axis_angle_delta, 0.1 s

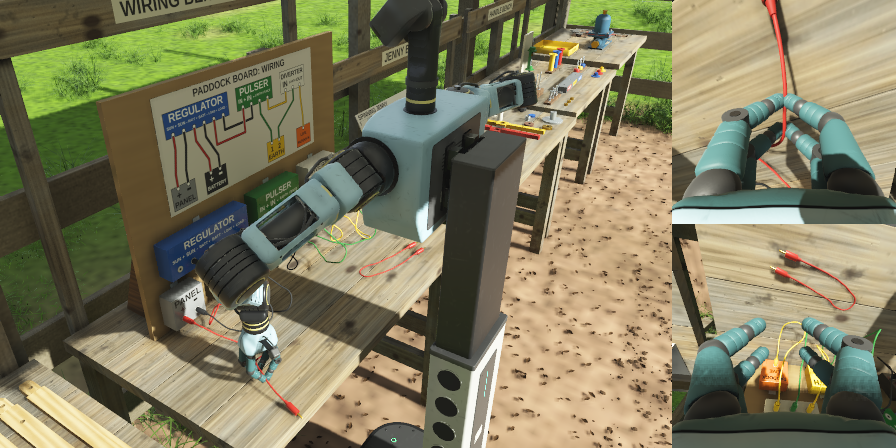R 298 -402 238, 7 2 -100, -18 98 1, 36, tips 19 -26 131, 19 26 131, -19 26 131, -19 -26 131. L 264 322 44, 0 0 -100, 36 93 0, 0, tips 19 5 132, 19 -5 132, -19 -5 132, -19 5 132. Base. Camera -446 1030 992, 49 -72 -49, -83 -56 -2

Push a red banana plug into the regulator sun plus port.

right position: 0.0 0.0 0.0; gripper: 3.6; thumb: 0.0 0.0 0.0; index: 0.0 0.0 0.0; middle: 0.0 0.0 0.0; ring: 0.0 0.0 0.0
left position: 2.5 0.6 -1.2; rotation: 0.08 0.03 -1.00 5.9; thumb: 0.0 -2.1 -1.3; index: 0.0 3.1 -2.0; middle: 0.0 3.0 -2.0; ring: 0.0 -3.0 -2.0
base: 0.0 0.0 0.0
